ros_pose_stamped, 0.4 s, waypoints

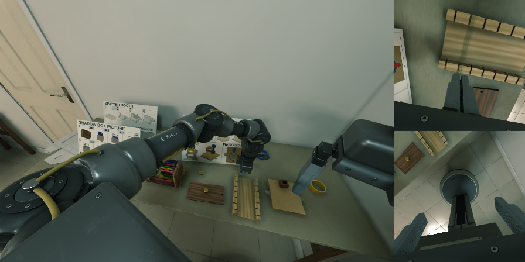R 309 -73 567, 0 0 -100, 0 -100 0, 110. L 615 111 123, 0 0 -100, -94 -35 0, 2. Base. Head 36 40. Camera 120 50 779, 62 44 -65, 58 -81 0
right_pose: {position: {x: 0.3088, y: -0.0734, z: 0.5673}, orientation: {x: -1.000, y: 0.001, z: 0.000, w: 0.000}}
right_gripper: {position: 0.1100}
left_pose: {position: {x: 0.6150, y: 0.1109, z: 0.1226}, orientation: {x: -0.823, y: 0.569, z: 0.000, w: 0.001}}
left_gripper: {position: 0.0018}
base: {forward: 0.0000, left: 0.0000, turn_left: 0.000}
head: {pan: 0.620, tilt: 0.701}

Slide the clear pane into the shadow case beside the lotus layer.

right_pose: {position: {x: 0.3087, y: -0.0736, z: 0.5672}, orientation: {x: -1.000, y: 0.001, z: 0.000, w: 0.000}}
left_pose: {position: {x: 0.6149, y: 0.1107, z: 0.1286}, orientation: {x: -0.823, y: 0.569, z: 0.000, w: 0.002}}
left_gripper: {position: 0.0002}
